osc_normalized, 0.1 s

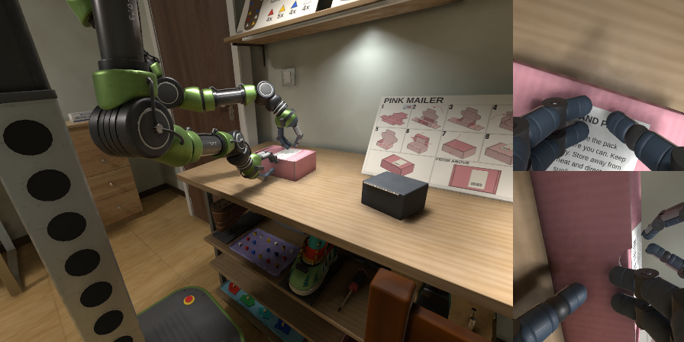R 506 -87 836, 95 10 -29, 29 2 96, 17, tips 0 -18 145, 12 17 146, -12 17 146. L 646 -65 883, 27 4 -96, 30 -95 5, 12, tips 0 15 145, 12 -14 146, -12 -14 147. Base. Camera -88 -705 1147, 60 72 -36, 74 -66 -9

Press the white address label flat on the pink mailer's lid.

[0.000, 0.000, 0.000, 0.000, 0.000, 0.000, 0.72, 0.000, 0.000, 0.000, 0.000, 0.000, 0.000, 0.000, 0.000, 0.000, -0.062, -0.009, -0.004, -0.001, 0.013, -0.014, 0.81, 0.000, 0.000, 0.000, 0.000, 0.000, 0.000, 0.000, 0.000, 0.000, 0.000, 0.000, 0.000]
